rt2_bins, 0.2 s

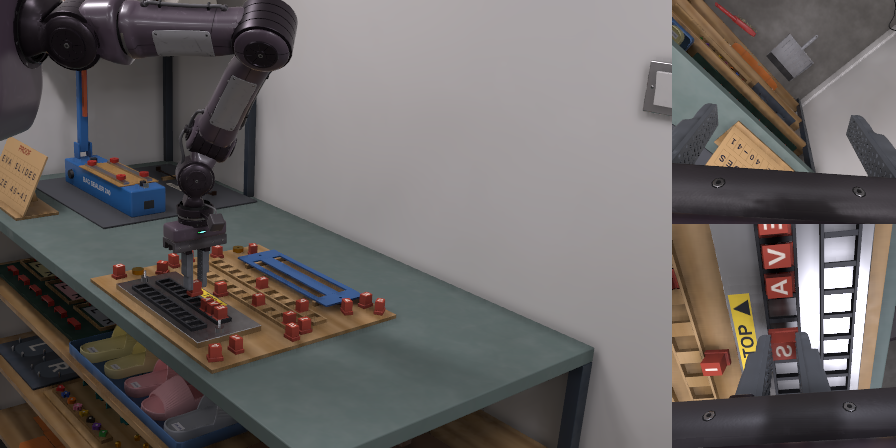R 216 -375 66, 0 -1 -100, -73 69 0, 19. L 442 319 364, 0 0 -100, 0 100 0, 110. Base. Camera -1255 -801 683, 95 10 -31, 13 -99 5

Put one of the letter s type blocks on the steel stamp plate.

0 128 129 124 128 128 128 255 128 128 128 128 128 128 0 128 128 128
